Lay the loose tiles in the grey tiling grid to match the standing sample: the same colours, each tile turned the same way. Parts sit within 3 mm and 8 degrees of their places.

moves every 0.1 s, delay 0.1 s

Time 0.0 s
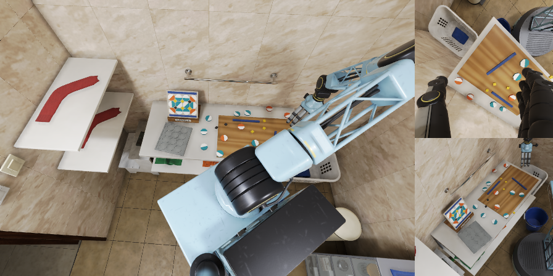C561 R647741420500600501416500446152t500408676i530590678m500590678r470590678e630583348

hold
Ri500503499r500503499
Ri500513494r500513494
Ri500520490r500520490
Ri500527483r500527483
Ri500521485r500521485
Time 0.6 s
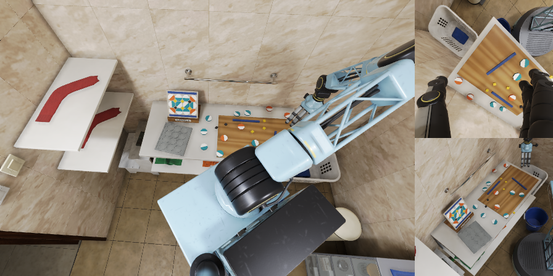C561 R647741420500600501416500446152t500408676i530606671m500590678r470606671e630583348

Ri500514489r500514489
Ri500507494r500507494
hold
hold
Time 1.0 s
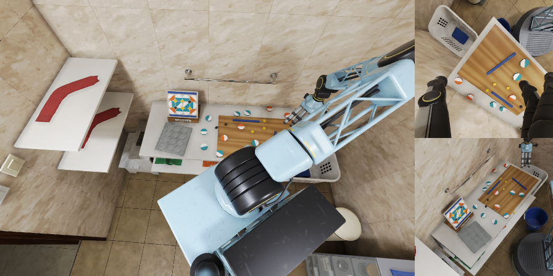C561 R647741420500600501416500446152t500407676i530624657m500590678r470624657e630583348

hold
R500499500
Re499501498
hold
Re499503497
Re499502496
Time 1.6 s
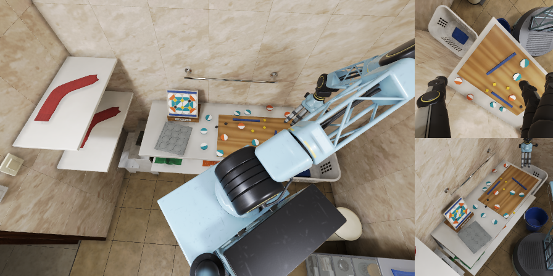C561 R647739420500600501416500446152t500407676i530625657m500590678r470625657e629582347

Re498505495
Re498504495
Re498505494
Re498505494
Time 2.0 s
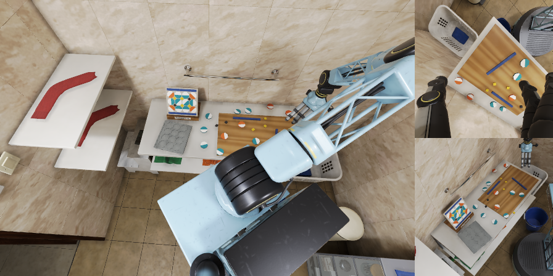C561 R647733421500600501416501446152t500407676i530625657m500590678r470625657e629577346

Re497506493
R500499500e497506493
Re497507493
Re497507493
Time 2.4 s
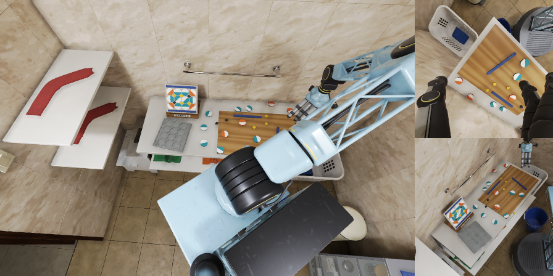C561 R647725421500600501416501446152t500407676i530625657m500590678r470625657e627571343

Re496507493
Re496508493
Re496509493
Re496509492
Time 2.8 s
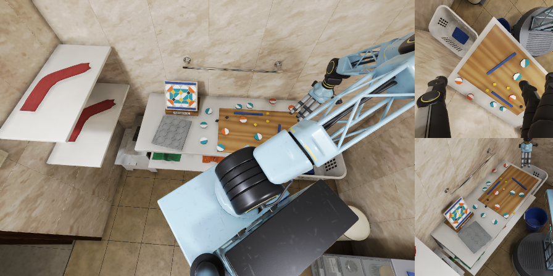C561 R647716421500600501416501446152t500407676i530625657m500590678r470625657e626566340

Re496509492
Re496509493
Re496509493
Re496510493
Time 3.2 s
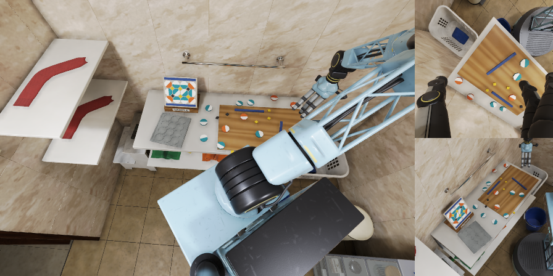C561 R647707420500600501416501446152t500407676i530625657m500590678r470625657e624560337

R500500500e495510493
Re495510493
Re495510493
R500500500e496510494
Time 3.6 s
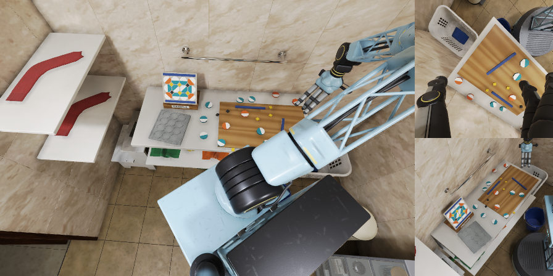C561 R647698421500600501416501446152t500407676i530625657m500590678r470625657e622555335

Re497508495
Re497506497
Re498505498
hold
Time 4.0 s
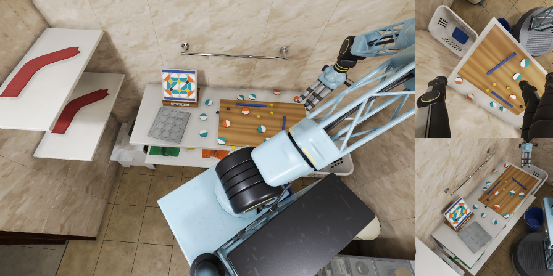C561 R647692420500600501416501446152t500407676i530625657m500590678r470625657e620552332

R500501500e499503499
hold
hold
hold
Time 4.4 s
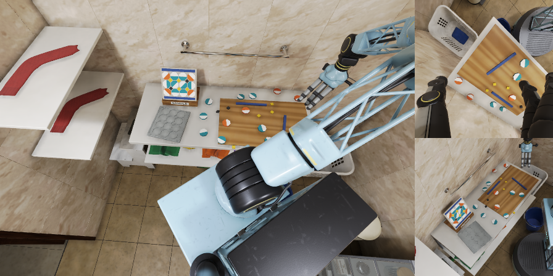C561 R647690420500600501416500446152t500407676i530625657m500590678r470625657e620551332

hold
R497500500t500502500m500498500
R493500501t500505500m500495500
R487500502t500508500m500492500
R481500503500499500500t500510500m500490500
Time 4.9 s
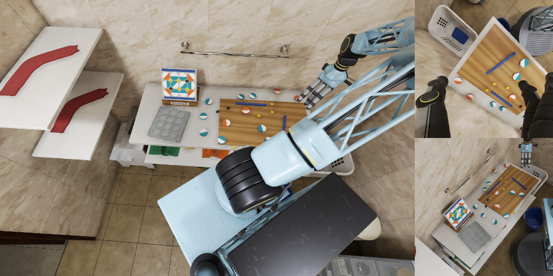C561 R646690421500600501416500446152t500410676i530625657m500587678r470625657e619551332

R473500504499498501500t500510499m500490499
R468499505t500509499m500490499
R465500505499499501500t500507500m500490500
R465500505500498501500t500506500m500490500
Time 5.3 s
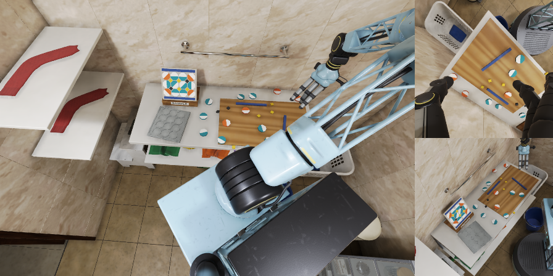C561 R636690422499600500417499444129t500422676i530625657m500574678r470625657e616548335

R465500504t500507500m500489500
R465499505499498501500t500507500m500489500
R464500506t500508500m500489500
R464501505499498501500t500508499m500489500
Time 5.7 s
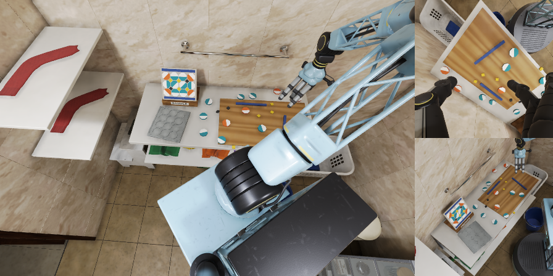C561 R621690425499600499418499442108t500430676i530625657m500561678r470625657e611545339

R465500505t500509500m500489500e491497508
R465499505500498501500t500509500m500489495
R465500505t500509500m500488489
R465500505499498501500t500509500m500489485
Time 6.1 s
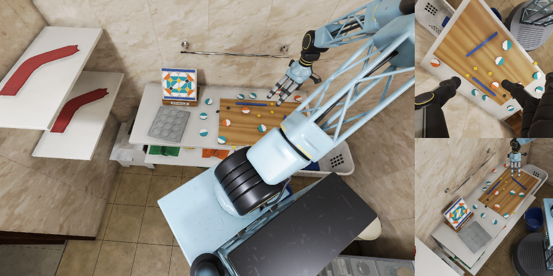C561 R607690427498600499420498441085t500439676i530625657m500547677r470625657e607543342

R464500505t500509500m500490488
R466500505499499501500t500509498m500491493
R468500505499499501500t500510492m500490497
R472500505500498501500t500511487m500491499
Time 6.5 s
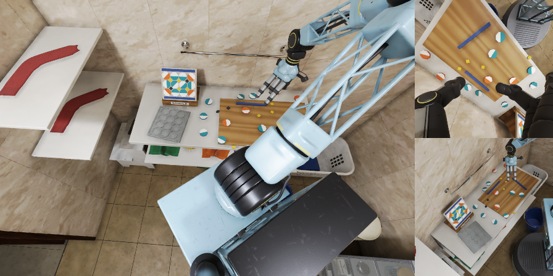C561 R592690429497600498421496439061t500449676i530625657m500533661r470625657e601541347

R478499503t500511484
R484499502500499501500t500510489m500495500
R491500501t500509494m500496500
R496501500t500507498
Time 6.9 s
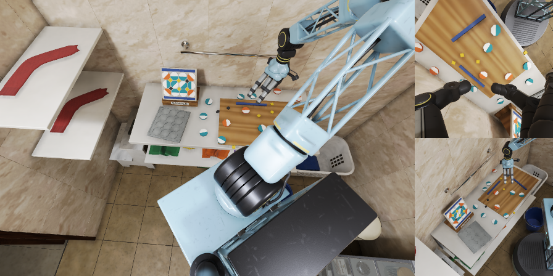C561 R583690430496600497422496438037t500464660i530625657m500524660r470625657e598540350

R499500500t500506500
Rt500505501
Rt500506501
hold
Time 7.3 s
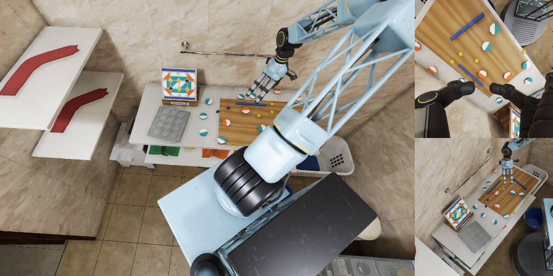C561 R582690431496600497422495438026t500471658i530625657m500521660r470625657e597540351

Rt500500499m500499500
Rt500501499i500498502m500495498r500498502
Rt500501500i500501500m500499500r500501500
Rt500501500i500501500m500499500r500501500
Rt500502500m500502501
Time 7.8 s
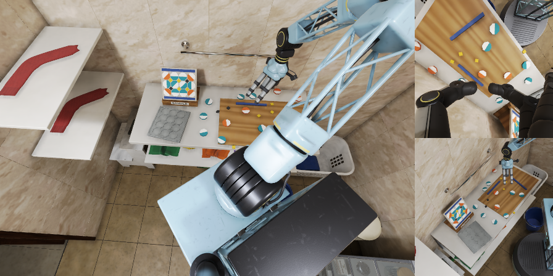C561 R582690431496600497422495438020t500475658i530624657m500518659r470624657e598541351

R500503499t500502500
R500508500e501509500
R500514500m500501500e501516500
R500519500e500521499
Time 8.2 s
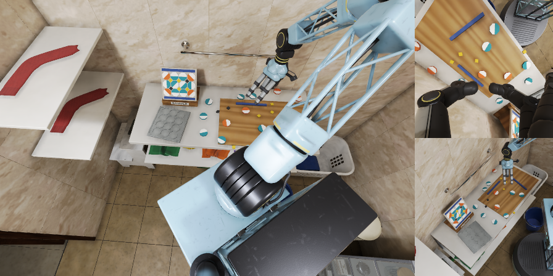C561 R582691431496600497422495438020t500477658i530625657m500520660r470625657e598541351

R500523500e500523501
R499528499e501526503
R500527500e501525503
R500524500e500523502
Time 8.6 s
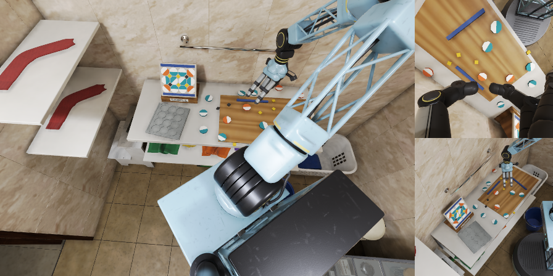C561 R582691431496600497422495438020t500477658i530625657m500520660r470625657e598541351

R500521500e500522501
R499520499e500521500
R499521500e500521500
R500520500e499521500
